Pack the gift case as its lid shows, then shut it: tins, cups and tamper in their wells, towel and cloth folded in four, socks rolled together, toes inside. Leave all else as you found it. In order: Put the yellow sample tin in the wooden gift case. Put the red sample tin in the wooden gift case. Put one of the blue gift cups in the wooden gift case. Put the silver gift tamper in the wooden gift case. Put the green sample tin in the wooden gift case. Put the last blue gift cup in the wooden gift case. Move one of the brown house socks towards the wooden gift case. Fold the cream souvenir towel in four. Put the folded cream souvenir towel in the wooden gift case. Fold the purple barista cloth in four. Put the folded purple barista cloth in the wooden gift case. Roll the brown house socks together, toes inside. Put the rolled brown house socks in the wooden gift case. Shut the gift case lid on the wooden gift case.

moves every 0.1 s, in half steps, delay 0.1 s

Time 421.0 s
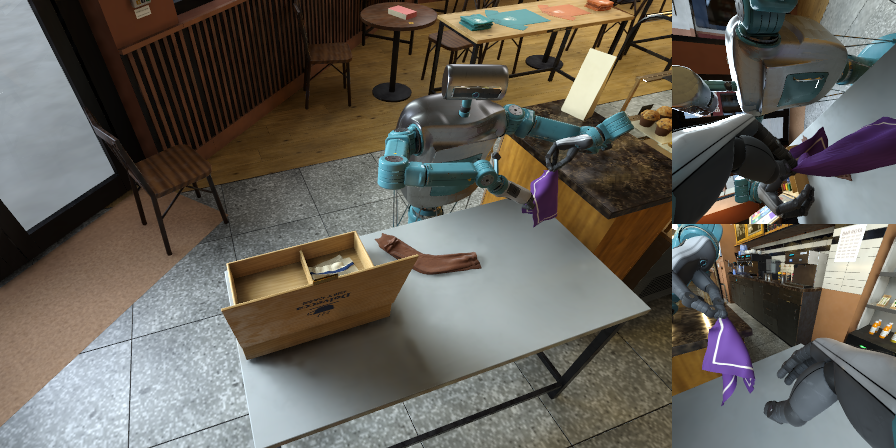C544 R653730510535582546581499441037t515521624i521573625m504573625e543693503 L686712529455571446577500436000t510453622i521453625m504447626e744721587

R480510504471488518500 L504506457
R480510504469488519500 L502506458
R480510504469490519500 L502506458
R480512504469490519500e509466511 L502504458498502501500
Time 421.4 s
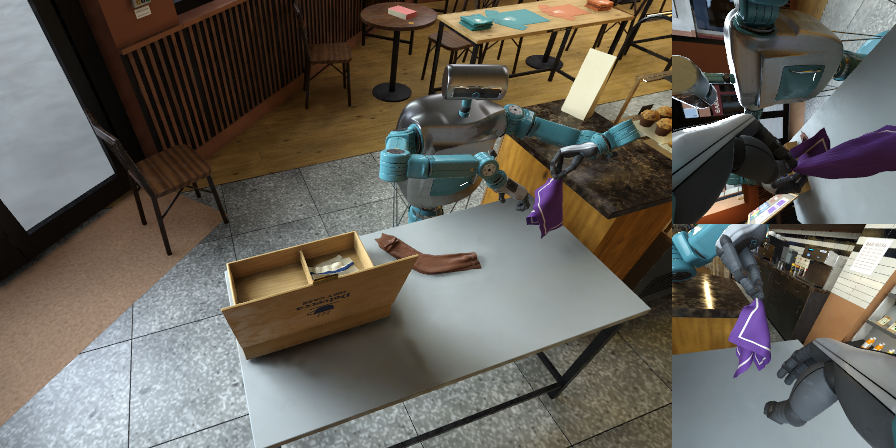C544 R648733510519594528586498448037t515521624i521573625m504573625e544687504 L686713520454571447576501435000t510453622i521453625m504447626e740721580

R482512503471488518500e512466513 L502504458
R485510506471488518500 L502506458
R495510509468490517500 L500508459499500498500
R504508509467490514500 L497506462e484488476
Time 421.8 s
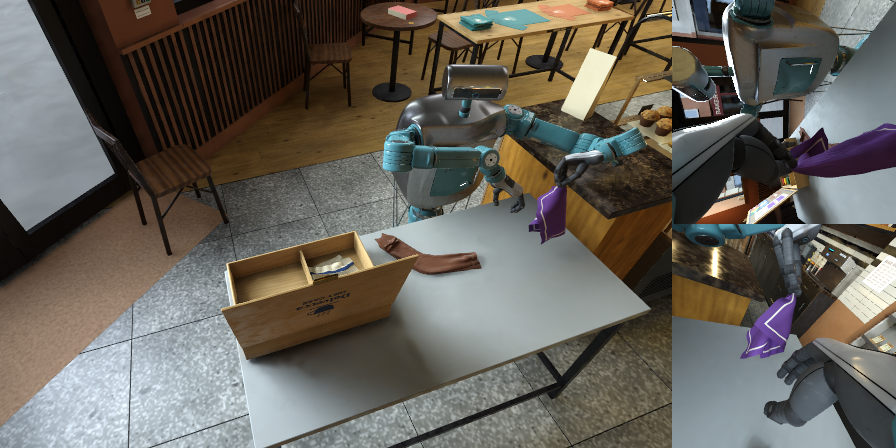C544 R644735510505600508590499456037t515521624i521573625m504573625e547680507 L687715510453571447575500434000t510452622i521453625m504447626e737721573

R512506513468488511500 L494506464e485488478
R514506514468488511500 L494506464
R516508513466488512500 L496506463
R516506513466490512500 L496506463
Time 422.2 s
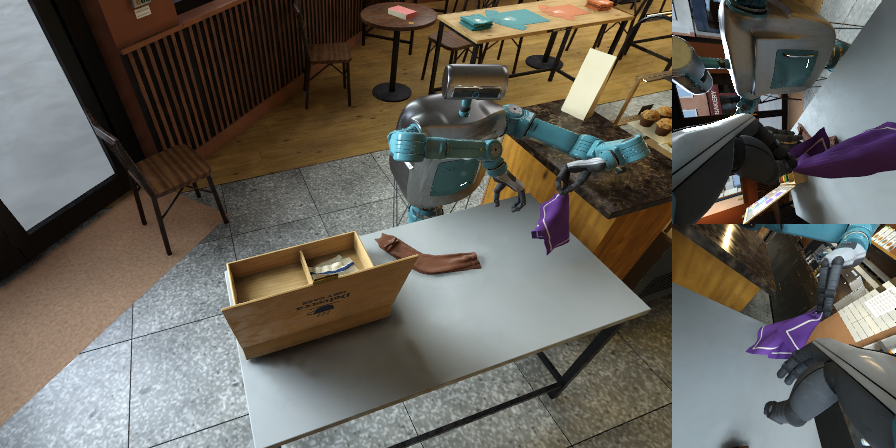C544 R646737511497599486593498463037t515521624i521573625m504573625e555674509 L686716504454571447575500434000t510452622i521453625m504447626e733719567

R516506513468490511500 L494506464
R515508511467488509500 L494506464
R515510511466488512500 L494506464
R516508513466488512500 L496506463
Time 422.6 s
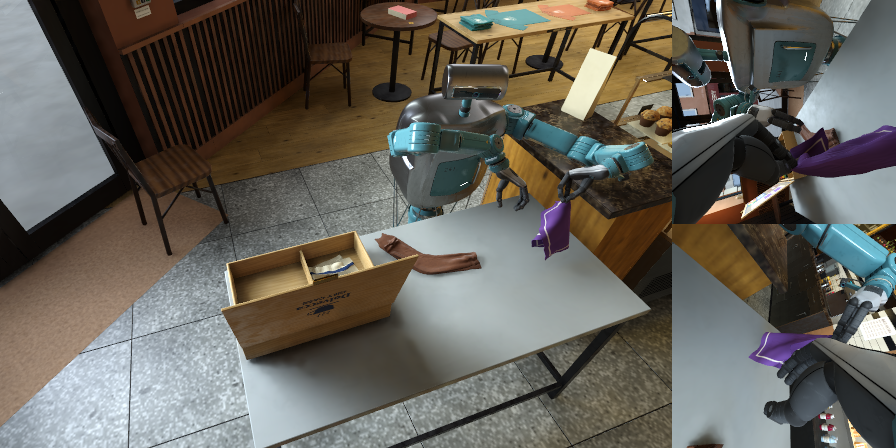C544 R649738513491592461596497471037t515521624i521573625m504573625e566669512 L684717496454571447575500434000t510452622i521453625m504447626e728717562

R518506512467490509500e557480528 L494506466
R523506508469490508500e556482531 L494506470
R533502502471490508500 L496504480
R543496495473492507500 L500502489
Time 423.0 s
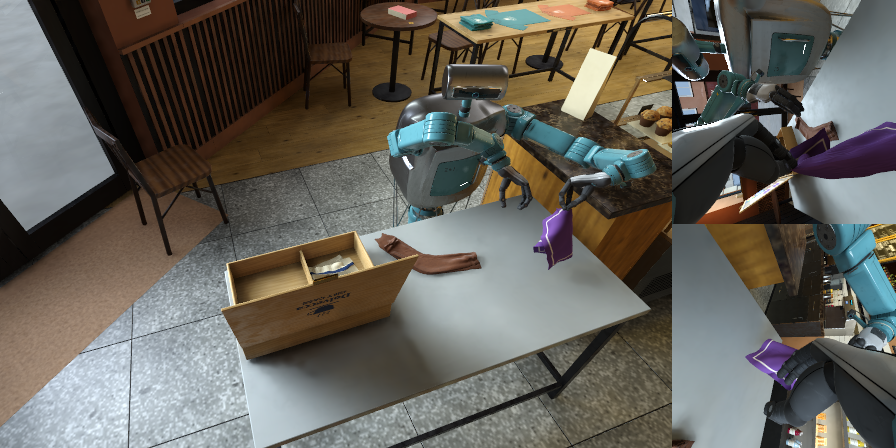C544 R654739514488577437598499481037t515521624i521573625m504573625e578665518 L683719488454571447575500434000t510452622i521453625m504447626e723715556

R549492493476494504500e553512513
R552490489476494504500e548524502
R554492489476492504500e547532498
R554492489477492503500e542534498
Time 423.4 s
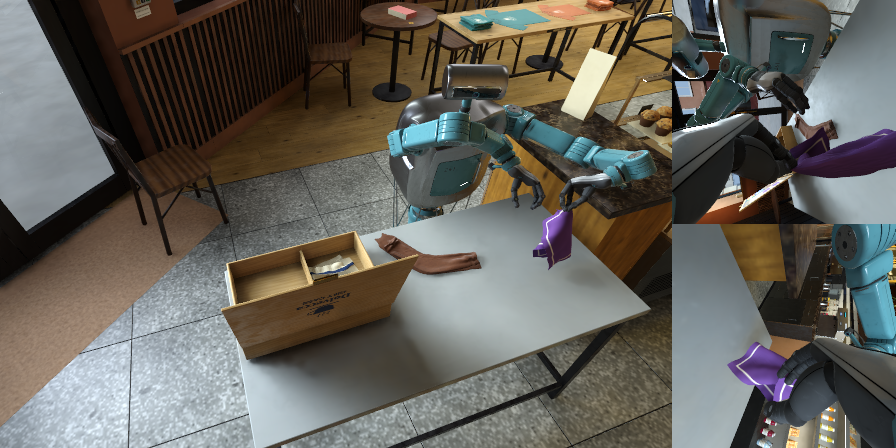C544 R664737512489563423599500485037t515521624i521573625m504573625e590667521 L683719487454571447575500434000t510452622i521453625m504447626e722714556

R552492489477494503500e541534500
R547492489477494503500e537534500
R536494492483494501500e526526500
R522496495489496500500e514518497
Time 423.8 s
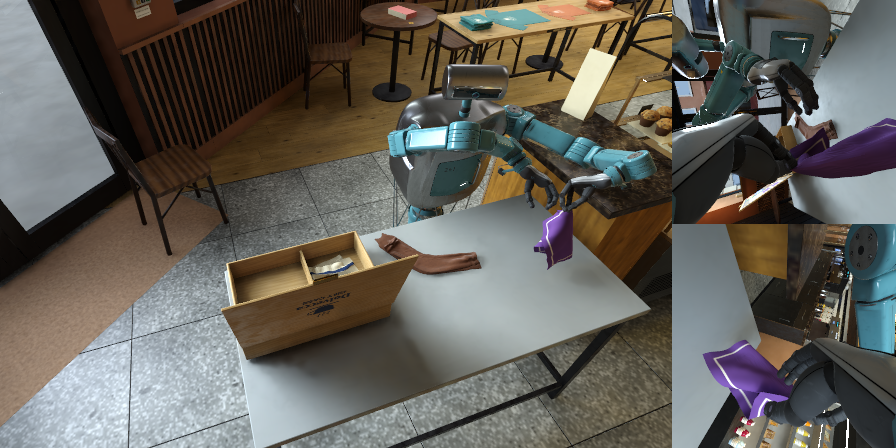C544 R674735509491551415599500489037t515521624i521573625m504573625e598674521 L683719487454571447575500434000t510452622i521453625m504447626e722714556

Re505510496
R502500499
hold
hold
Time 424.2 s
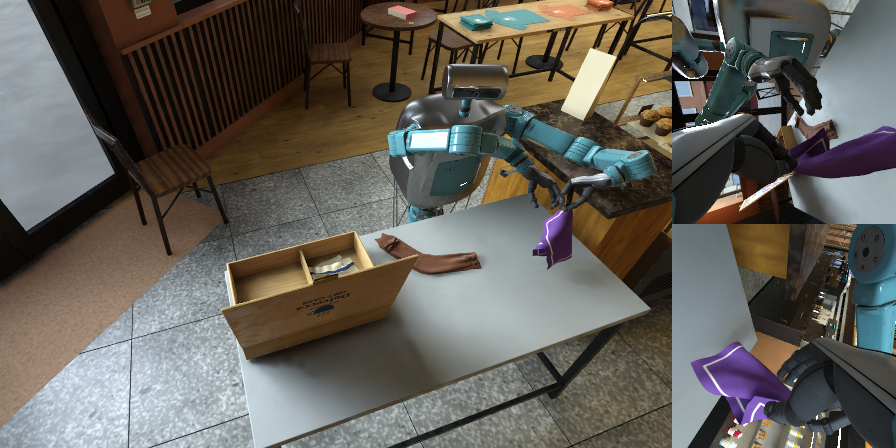C544 R677734508492547412600500491037t515521624i521573625m504573625e600677521 L683719487454571447575500434000t510452622i521453625m504447626e722714556

hold
hold
hold
L498500501
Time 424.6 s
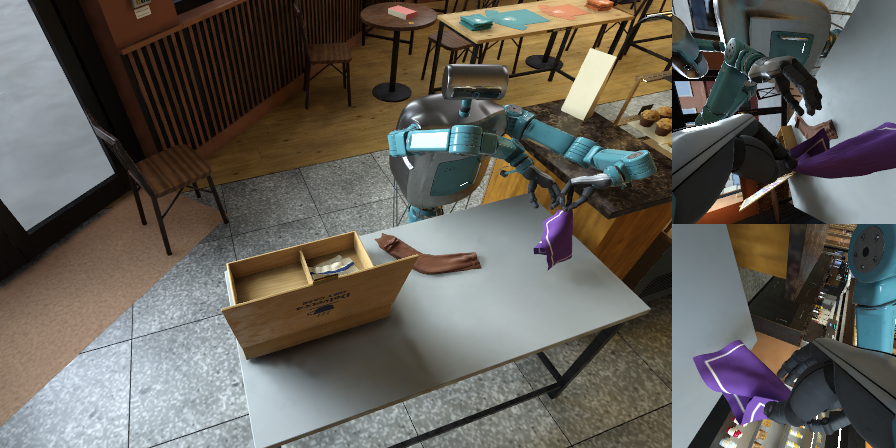C544 R677734508492547412600500491037t515521624i521573625m504573625e600677521 L683719487454571447575500434000t510452622i521453625m504447626e722714556

R498500501
hold
hold
hold
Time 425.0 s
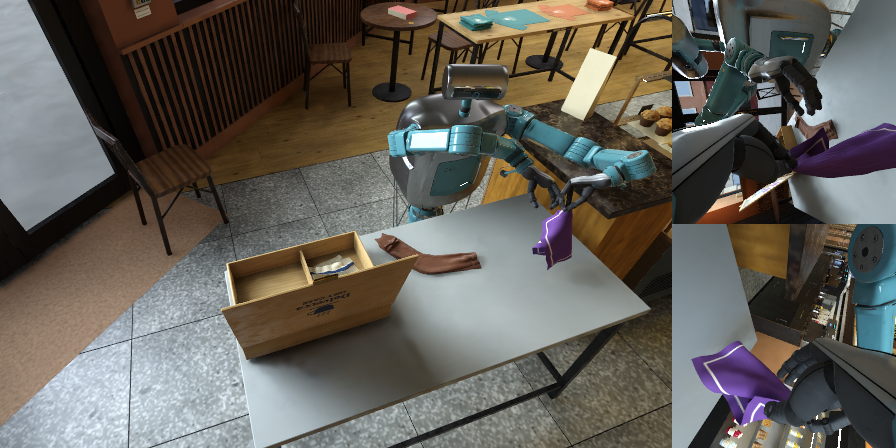C544 R677734508492547412600500491037t515521624i521573625m504573625e600677521 L683719487454571447575500434000t510452622i521453625m504447626e722714556

hold
hold
hold
hold
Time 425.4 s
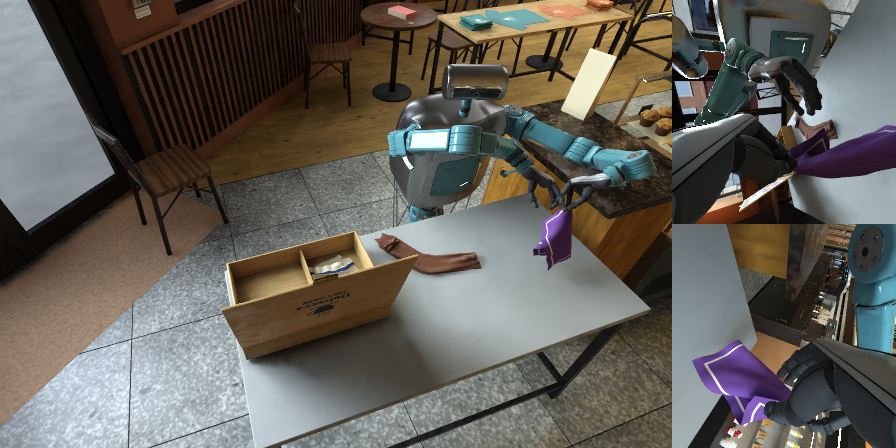C544 R677734508492547412600500491037t515521624i521573625m504573625e600677521 L683719487454571447575500434000t510452622i521453625m504447626e722714556

hold
hold
hold
hold
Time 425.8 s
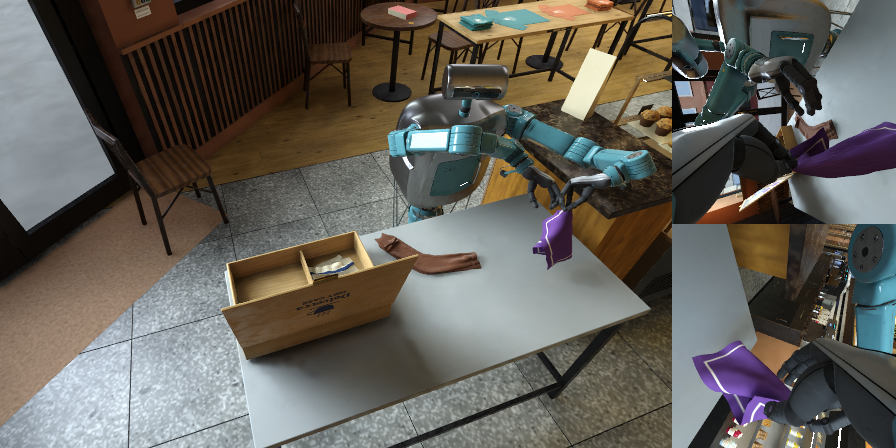C544 R677734508492547412600500491037t515521624i521573625m504573625e600677521 L683719487454571447575500434000t510452622i521453625m504447626e722714556

hold
hold
hold
hold
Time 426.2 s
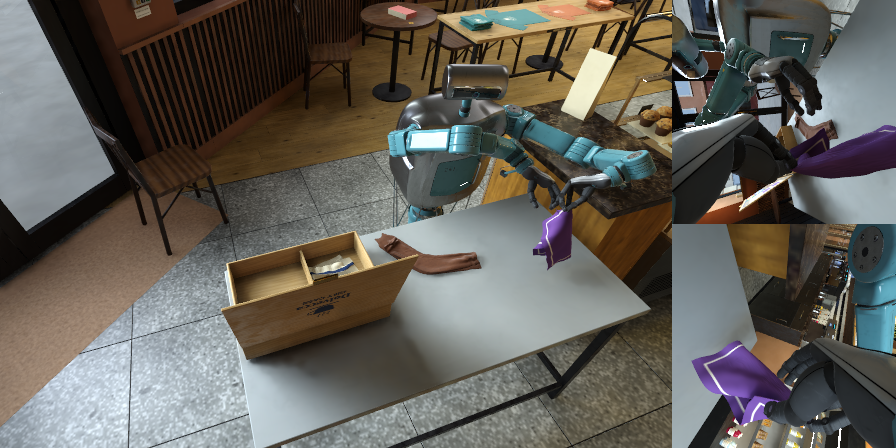C544 R677734508492547412600500491037t515521624i521573625m504573625e600677521 L683719487454571447575500434000t510452622i521453625m504447626e722714556

hold
hold
hold
hold
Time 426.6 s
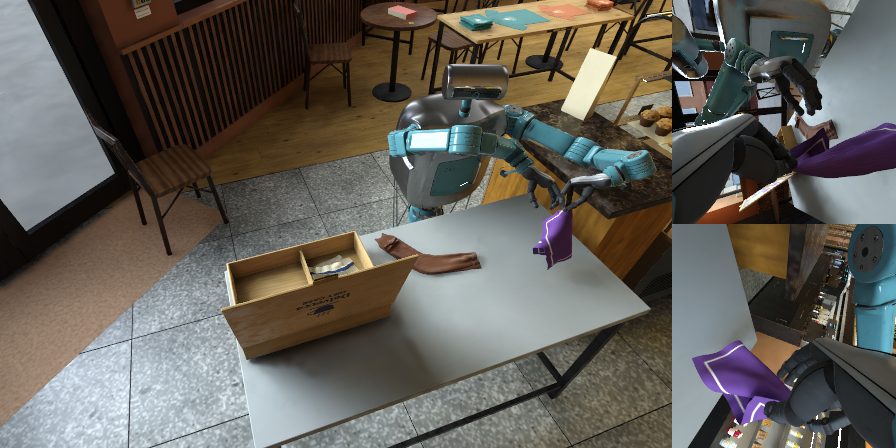C544 R677734508492547412600500491037t515521624i521573625m504573625e600677521 L683719487454571447575500434000t510452622i521453625m504447626e722714556

R499500498
R500502494
R499506487e497518486
R498512479e492530475
R498514473e487538469
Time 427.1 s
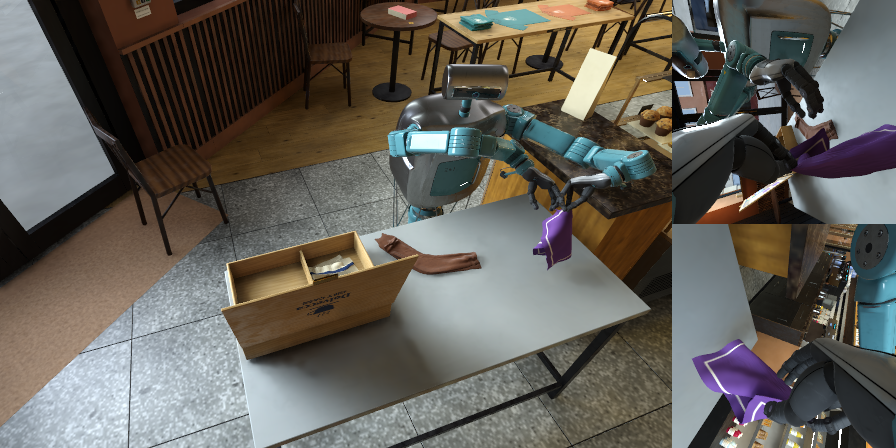C544 R677735507492547412600500491037t515521624i521573625m504573625e600678519 L683719487454571447575500434000t510452622i521453625m504447626e722714556

R497514471e486546467
R496516469e484546467 Le500504500
R498518468e484544472
R497516471e484538476
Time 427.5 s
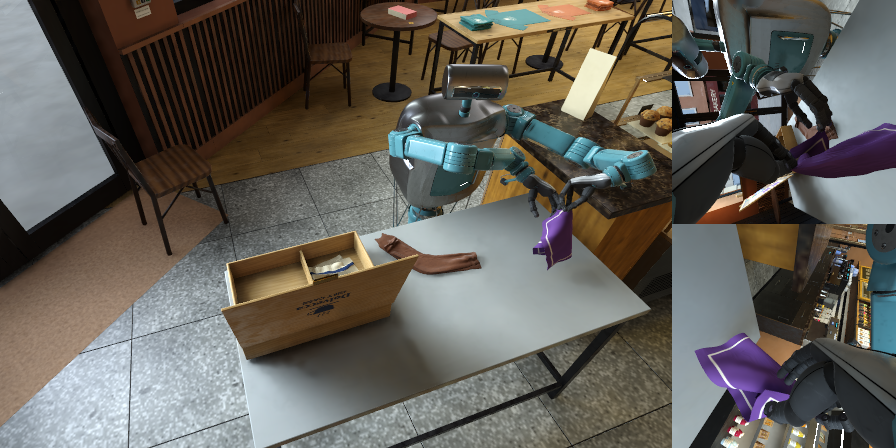C544 R676738501492547412600500491037t515521624i521573625m504573625e597687512 L683719487454571446575500434000t510452622i521453625m504447626e722714556

R497512477e485536480 L500498500
R498508486e490526487
R499506492
hold
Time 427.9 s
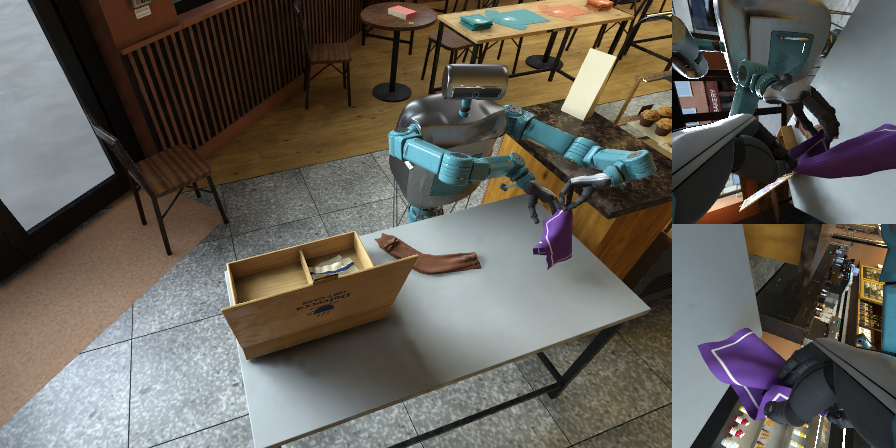C544 R675741496492547412600500491037t515521624i521573625m504573625e594694508 L683719487454571447575500434000t510452622i521453625m504447626e722714556

hold
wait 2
Rt500503500i500497500m500498500
Rt500505500i500495500m500496500
Rt500505500i500495500m500496500
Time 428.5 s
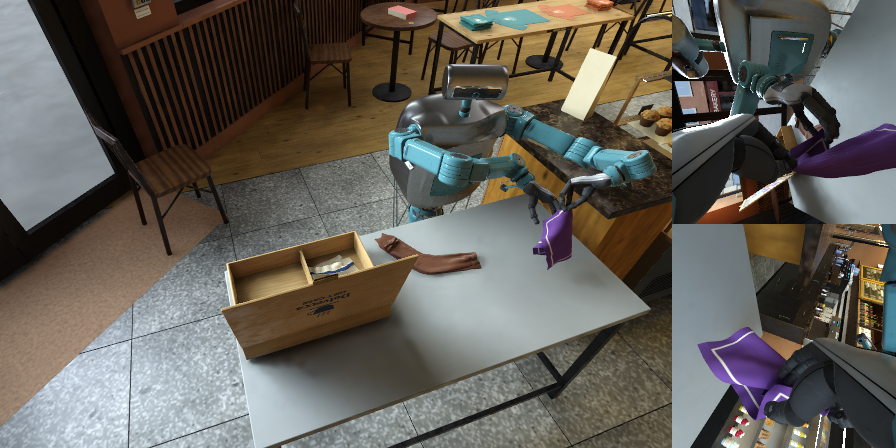C544 R676741496492547412600500491036t515521624i521573625m504573625e594695508 L683719487454571447575500434000t510452622i521453625m504447626e722714556

Rt500504500i500495500m500496500
Rt500504500i500495500m500496500
Ri500495500m500496500
Rt500504500i500495500m500496500
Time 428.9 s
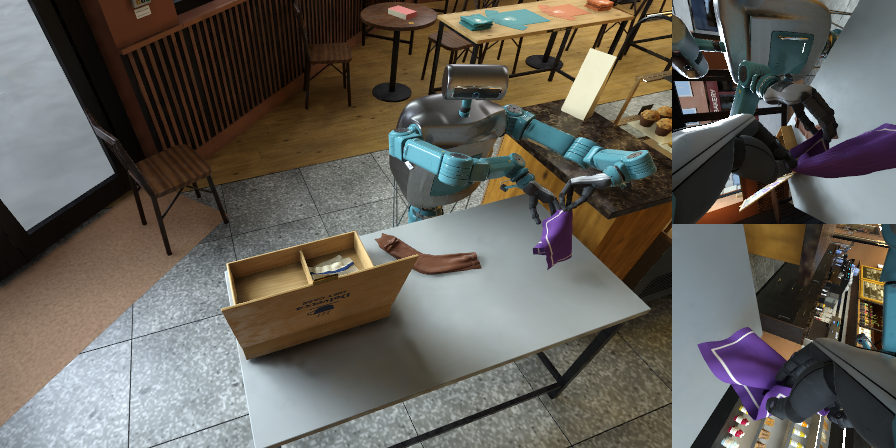C544 R676741496492547412600500491025t515527624i521566625m504568625e594695508 L683719487454571447575500434000t510452622i521453625m504447626e722714556

Rt500504500i500495500m500495500
Rt500504500i500495500m500495500
Rt500504500i500495500m500495500
Rt500504500i500495500m500495500
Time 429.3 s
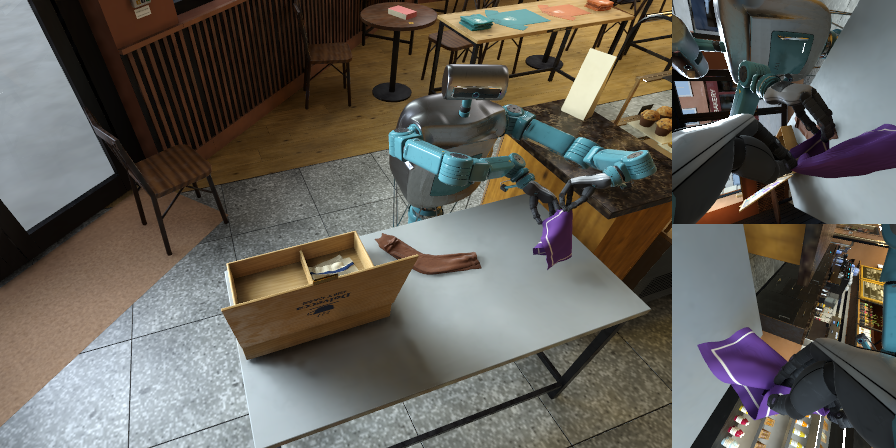C544 R676741496492547412600500491014t515531624i521560626m504562625e594695508 L683719487454571447575500434000t510452622i521453625m504447626e722714556

Rt500504500i500494500m500495500
Rt500504500i500494500m500495500
Rt500504500i500494499m500495500
Rt500504500i500494499m500495500
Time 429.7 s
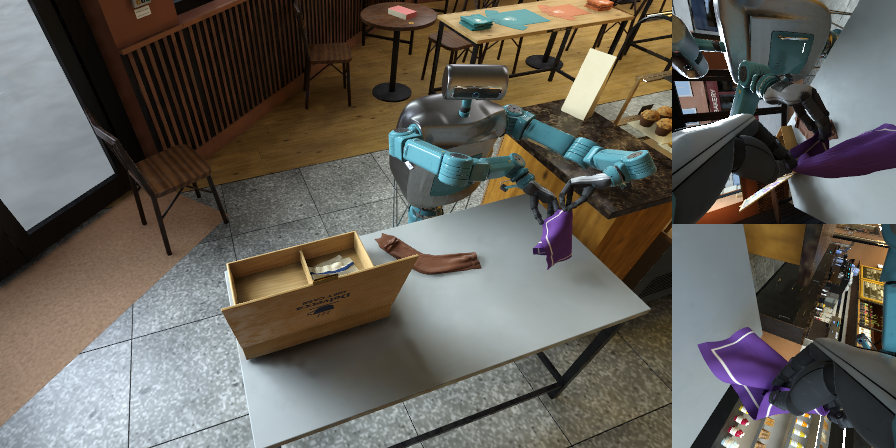C544 R676741496492547412600500491004t515536624i521553626m504556625e594695508 L683719487454571447575500434000t510452622i521453625m504447626e722714556

Rt500504500i500495499m500495500
Rt500505500m500495500
Rt500507500m500494500
Rt500507498i499495498m500498499
